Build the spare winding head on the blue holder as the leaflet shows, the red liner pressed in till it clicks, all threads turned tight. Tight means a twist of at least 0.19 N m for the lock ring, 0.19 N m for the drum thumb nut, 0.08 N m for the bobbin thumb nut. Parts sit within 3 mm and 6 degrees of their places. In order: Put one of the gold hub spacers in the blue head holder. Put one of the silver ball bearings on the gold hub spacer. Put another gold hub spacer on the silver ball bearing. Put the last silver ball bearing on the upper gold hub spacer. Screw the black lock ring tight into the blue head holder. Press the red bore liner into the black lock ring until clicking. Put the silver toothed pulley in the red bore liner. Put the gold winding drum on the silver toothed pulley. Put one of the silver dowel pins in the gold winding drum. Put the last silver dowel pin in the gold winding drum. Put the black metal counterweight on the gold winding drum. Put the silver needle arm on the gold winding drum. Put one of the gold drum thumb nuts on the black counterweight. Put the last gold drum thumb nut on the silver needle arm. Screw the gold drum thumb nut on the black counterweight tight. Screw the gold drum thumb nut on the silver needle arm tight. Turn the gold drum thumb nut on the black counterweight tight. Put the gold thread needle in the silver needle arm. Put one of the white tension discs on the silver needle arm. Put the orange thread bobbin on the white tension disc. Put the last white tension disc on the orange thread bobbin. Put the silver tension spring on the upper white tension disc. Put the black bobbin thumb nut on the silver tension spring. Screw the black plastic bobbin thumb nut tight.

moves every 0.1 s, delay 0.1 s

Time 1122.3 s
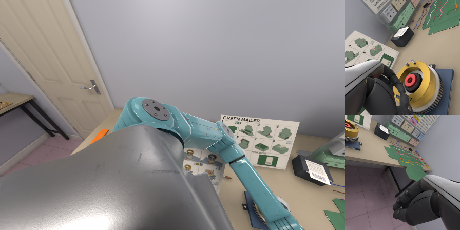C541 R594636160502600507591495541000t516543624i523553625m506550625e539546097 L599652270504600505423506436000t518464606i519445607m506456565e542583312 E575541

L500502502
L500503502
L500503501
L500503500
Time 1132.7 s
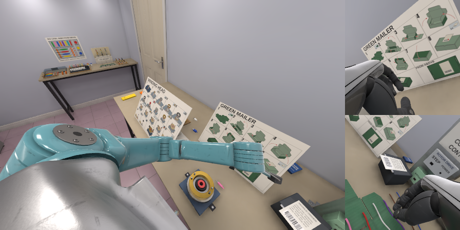C539 R613636235497600507542495590000t516543624i523553625m506550625e614545152 L548614318500600500475500403007t518469606i518437608m506456574e475594309 E535540

E326495
E323495
E324495
E330495
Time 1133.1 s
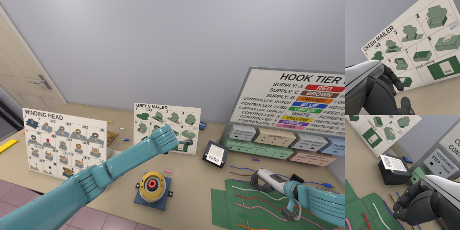C538 R576637311493600503468495595000t516543624i523553625m506550625e633546252 L471615325500600500549500413007t518469606i518437608m506456574e425595268 E491539

E341495
E357495
E376496
E398497
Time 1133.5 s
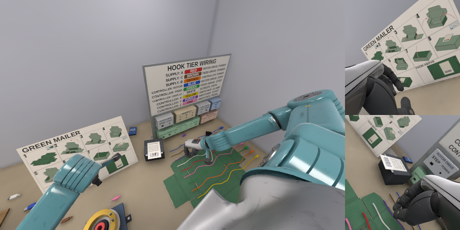C537 R508637339493600498417495556000t516543624i523553625m506550625e590546327 L416615287500600500592500460007t518469606i518437608m506456574e415595214 E453538

E423498
E450499
hold
hold
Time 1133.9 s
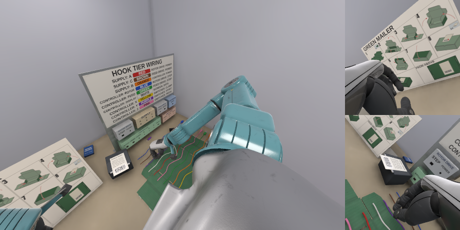C537 R477637337494600496405495531000t516543624i523553625m506550625e559546348 L403615262500600500599500487007t518469606i518437608m506456574e421595191 E438537

hold
hold
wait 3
R501500505500502500500t500499500i500502500m501502500 L497498495500501500500
R503499511500504500500t499486501i501512501m501515502 L492495489
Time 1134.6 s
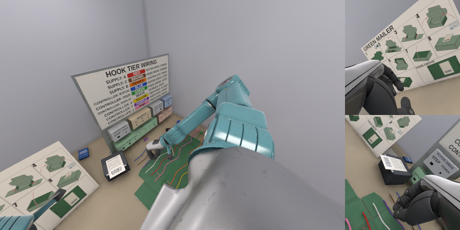C537 R476637337494600496405495530000t516543624i523553625m506550625e558546348 L403615260500600500599500488007t518469606i518437608m506456574e421595189 E437537

R505498520500508499500t499473501i502526501m501526502 L486492481500503500500
R506498529500512498500t500469500i501530500m500527500 L480489473500504500500
R508498537500515499500t500476499i499522499m500519499 L475485466500505500500
R509499542500517499500m500513499 L473483460500506500500
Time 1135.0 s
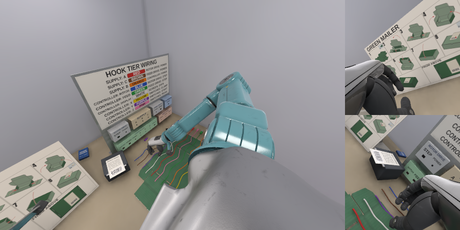C537 R478637347495600497410497543045t515517625i525579626m507575626e558542348 L396611251500600500599500483007t518469606i518437608m506456574e417594179 E437537

R510500544500518498500 L474482457500506500500
R510501544500518498500i500501500 L476481456500506500500e491486454
R510503545500518498500 L479480455500507500500e493483453
R510505545500518499500 L483480453499507500500e498482451
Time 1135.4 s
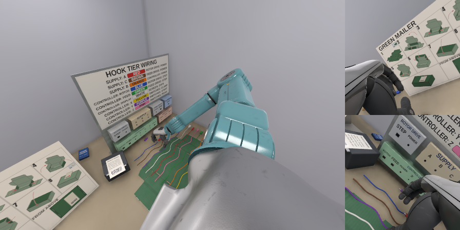C537 R483637365496600497424499565061t515508624i524585625m507585626e558541348 L385603233500600501597501474007t518469606i518437608m506456574e413588159 E437537

R510507544501518499500 L488481451499506500500
R510509544501518498500 L492481451500506500500
R510512544501518498500 L497485451500506499500
R509513544501518499500 L501491451500506499500
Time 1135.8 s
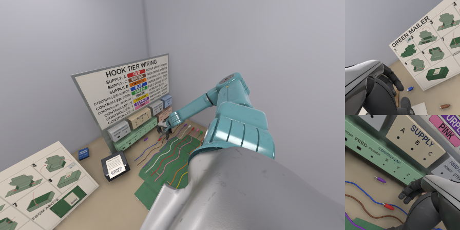C537 R487640384498600498443500582062t515508624i524585625m507585626e557548349 L380595213499600500594501465007t518469606i518437608m506456574e417580137 E437537

R510515544501518499500 L504501452500506500500
R509515542501517499500 L507510455500506500500e535460441
R507513533501514499500 L508514464499505500500
R505510524501510499500 L508515473499504500500e528477471
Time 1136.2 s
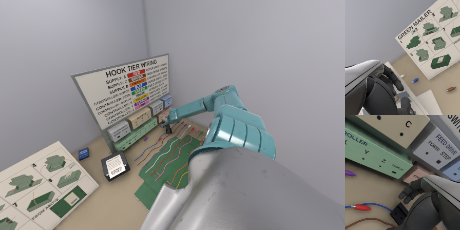C537 R491646402499600499466501594062t515508624i524585625m507585626e553559348 L382597194499600500590501457007t518469606i518437608m506456574e430565114 E437537

R504508519501507499500 L507516477500503499500e530506484
R503507517501506499500 L507518476500503499500e536527491
R503506515501506499500 L508520472500503500500
R502504512501505500500 L508520471499503500500
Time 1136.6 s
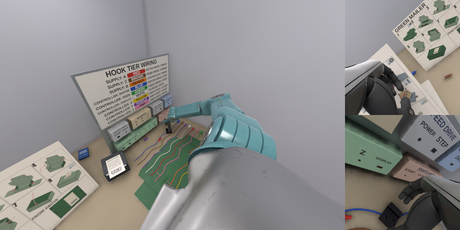C537 R493650410500600499476501597062t515508624i524585625m507585626e549565347 L385603183500600501588500452007t518469606i518437608m506456574e445572109 E437537

R502503506 L507515477499502500500
R500500502501501500500 L505509485
R500500500 L502505493
hold
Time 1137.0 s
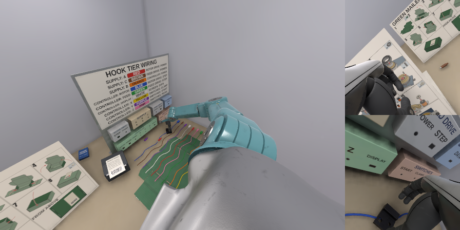C537 R494650412500600500479500598062t515508624i524585625m507585626e548567347 L388609175500600500586501450007t518469606i518437608m506456574e454577108 E437537

hold
hold
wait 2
R500500499
hold
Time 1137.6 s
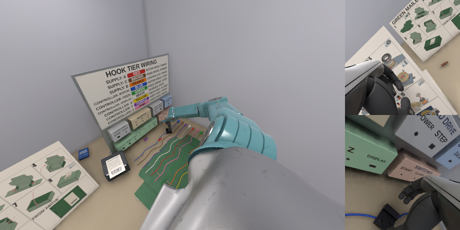C537 R494650412500600500479500598062t515508624i524585625m507585626e548567347 L388609175500600500587500450007t518469606i518437608m506456574e454576108 E437537

hold
R500502500
R500505501
R500510502
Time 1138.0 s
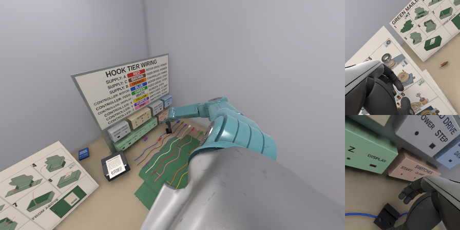C537 R494651412500600500479500598062t515508624i524585625m507585626e548567347 L388609175500600500587500450007t518469606i518437608m506456574e454576108 E437537

R501513502
R501515501
R500515501
R500514500
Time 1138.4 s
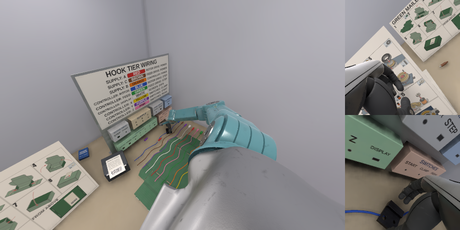C537 R494657412500600500479500598062t515508624i524585625m507585626e546572346 L388609175500600500587500450007t518469606i518437608m506456574e454576108 E437537

R500513500t500504500i500497500m500497500
R500511500t500506500i500495500m500495500
R500507500t500506500m500495500
Rt500501500i500499500m500499500
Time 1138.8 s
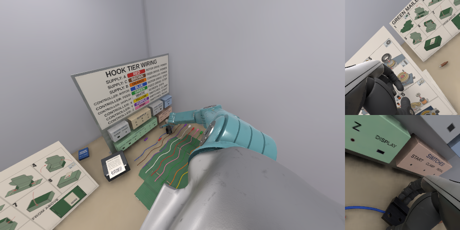C537 R494662412500600500479500598053t515513624i524581625m507581626e543575345 L388609175500600500587500450007t518469606i518437608m506456574e454576108 E437537

R500501500t500506500i500498500m500497499
Rt501512499i500494500m499494499
hold
Rt501517497i499491499m500491498
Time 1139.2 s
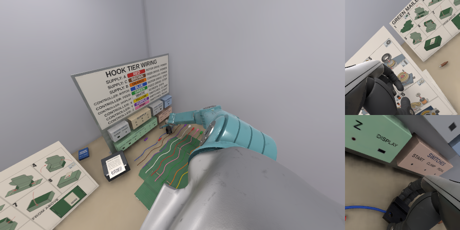C537 R494662412500600500479500598044t515519624i524578626m506578625e543575345 L388609175500600500587500450007t518469606i518437608m506456574e454576108 E437537

Rt501517497i499491499m500491498
Rt501518496i499489498m500489497
Rm500489498
Rt501518496
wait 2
E506501
E523504
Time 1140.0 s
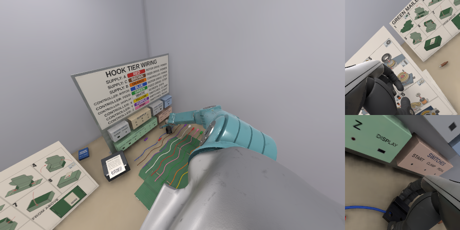C537 R495662413500600500480500598042t516519624i524577625m507577625e544575345 L387609175500600500586500449007t518469606i518437608m506456574e454576108 E437537

E549510
E578516
E606522
E631527
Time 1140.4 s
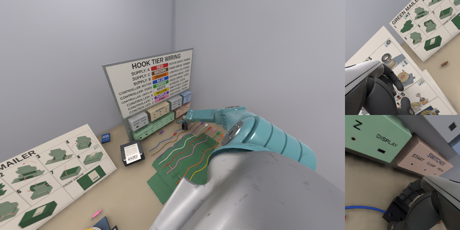C540 R548660407500600500508500600042t516519624i524577625m507577625e576574328 L378608210500600500569500427007t518469606i518437608m506456574e422575127 E454541

E650531
E662534
E666535
E663534
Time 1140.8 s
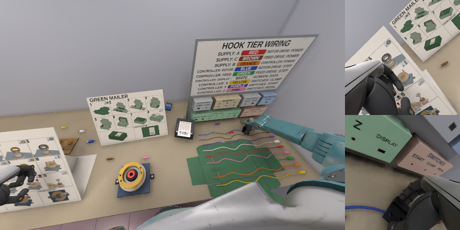C548 R651657339500600500569500572042t516519624i524577625m507577625e623571260 L395605292500600500508500400007t518469606i518437608m506456574e377572199 E493549

E653532
E636528
E613524
E585518
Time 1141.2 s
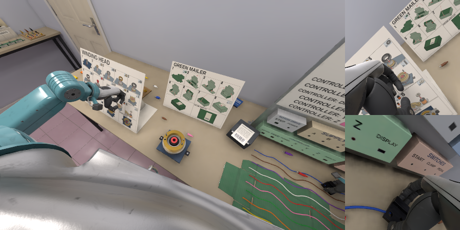C555 R687654232500600500598500519042t516519624i524577625m507577625e618568184 L451602343500600500448500414007t518469606i518437608m506456574e383569278 E528556

E554511
hold
hold
hold
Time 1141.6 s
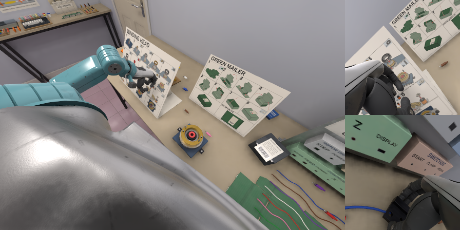C558 R684654199500600500600500500042t516519624i524577625m507577625e608567164 L473601351500600500433500425007t518469606i518437608m506456574e394568300 E539558

hold
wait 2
R500498500 L495499500
R500495500 L488497500
R499489501 L478495500
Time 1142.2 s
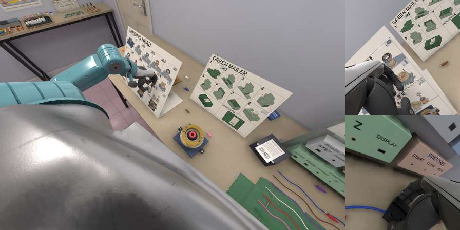C558 R684653198500600500600500500036t516523623i524575625m507574625e608566163 L471601351500600500433500426007t518469606i518437608m506456574e393569298 E539558

R496486502500499500500t501516497i499491499m499491498 L469494501500499500500
R491481506500496500500 L460494502
R482481512500493500500t501518496i499491499m499490498 L455495502500499500500
R473483519500490500500 L452498502500499500500
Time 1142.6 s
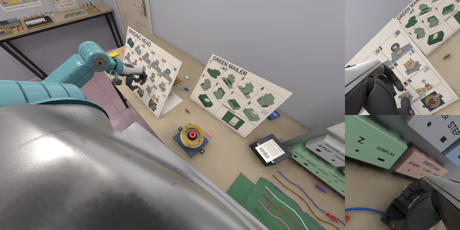C558 R680646201500600500600500505035t515523624i523573625m506573625e608560158 L456598352501600500434501425007t518469606i518437608m506456574e390571285 E539558

R466486524500487500500 L451501502
R461488527500485501500 L452504502500499501500
R459489528500485501500 L453506502500498501500
R459490528500484501500 L457507502
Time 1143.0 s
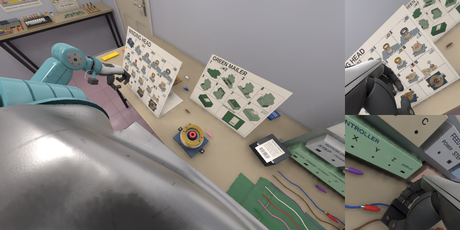C558 R664641212500600500597500525035t515522624i523572625m506572625e608553153 L435599353500600501435501424007t518469606i518437608m506456574e389572274 E539558

R459490528500484500500 L464507502
R460490528500484500500 L475506501499499500500
R459490529500484501500 L484505501
R459490528500484501500 L492503500
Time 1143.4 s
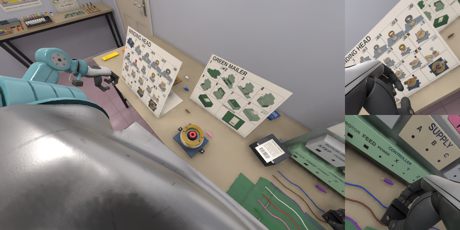C558 R647637224501600500588500547035t515522624i523572625m506572625e608551152 L424602354501600500436500423007t518469606i518437608m506456574e389572270 E539558

R459490528500485501500
R459491528500485501500
R459491529500484500500
R459491528500484500500
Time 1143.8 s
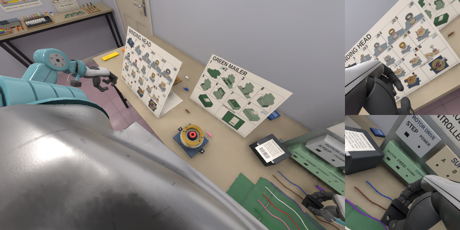C558 R630633236501600499576500566035t514522624i523572625m506572625e608554153 L423602353500600500436500423007t518469606i518437608m506456574e389572270 E539558

R460490528501484501500
R460490528501484501500
R459491529500484500500
R458493528500484500500
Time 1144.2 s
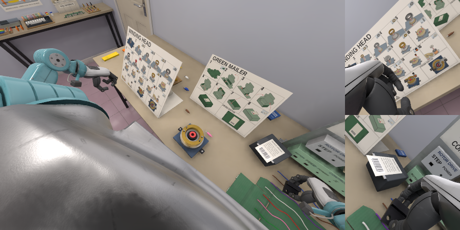C558 R613629248500600500558500581035t514522624i523572625m506572625e607561157 L423602353500600500436500423007t518469606i518437608m506456574e389572270 E539558

R459493529500484500500e500521520
R459494529500485501500
R459495529500484501500t503519495
R458496528500484501500
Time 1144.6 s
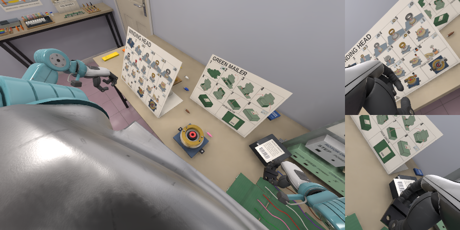C558 R596627260500600499538501592035t515522624i523572625m506572625e607571167 L423602354500600500436500423007t518469606i518437608m506456574e389572270 E539558

R458496528501484500500
R458496529501484500500
R459496529500484500500
R459495529500484500500
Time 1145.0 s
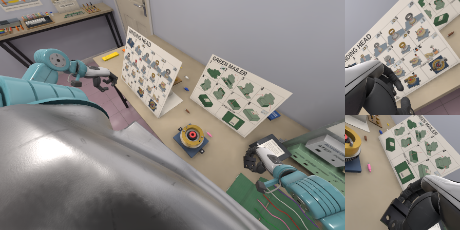C558 R578626272500600500515500599035t515522624i523572625m506572625e604581181 L423602354500600500436500423007t518469606i518437608m506456574e389572270 E539558

R459495528500484500500
R458496528500484501500e492511541
R458496528500485501500e491509542
R458496529501485500500e488507542
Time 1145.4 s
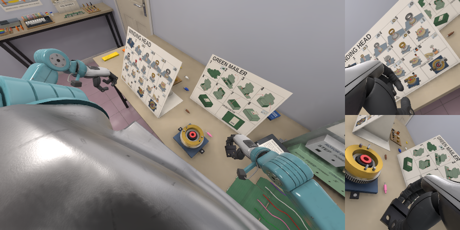C558 R561624284500600499492501600035t515522624i523572625m506572625e600586198 L423602353500600500436500423007t518469606i518437608m506456574e389572270 E539558

R459496529501484500500
R459496528500484500500
R459496528500484500500
R458496529501484501500
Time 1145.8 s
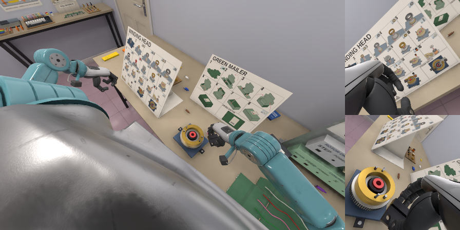C558 R544623297501600500469501595035t515522624i523572625m506572625e594588216 L423602354500600500436500423007t518469606i518437608m506456574e389572270 E539558

R458497529501484501500
R458498528500484500500
R460499527500485500500
R463499525501486501500
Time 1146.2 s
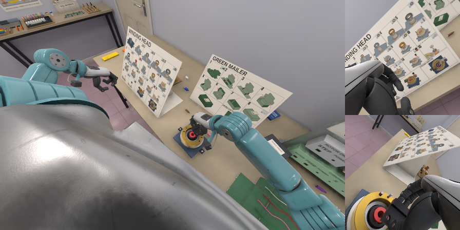C558 R526622309500600499448501586035t515522624i523572625m506572625e584586233 L423602353500600500436500423007t518469606i518437608m506456574e389572270 E539558

R469500522501488501500
R478500516501491500500
R486499510500495500500
R493499504500498500500t501520495m500492498
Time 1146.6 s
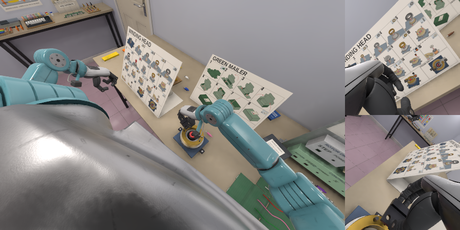C558 R516622316500600500437500578035t515522624i523572625m506572625e576583242 L423602353500600500436500423007t518469606i518437608m506456574e389572270 E539558

hold
hold
hold
R500500500
R500501499499500500500
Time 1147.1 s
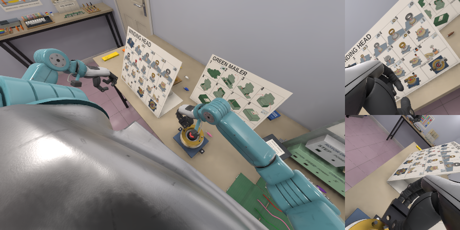C558 R516622316500600500437500577035t514522624i523572625m506572625e576583242 L423602354500600500436500423007t518469606i518437608m506456574e389572270 E539558

R500502498497500499500e501496504
R499503497496500499500e502493506
R499503497496501499500e503492506
R499503496496501499500
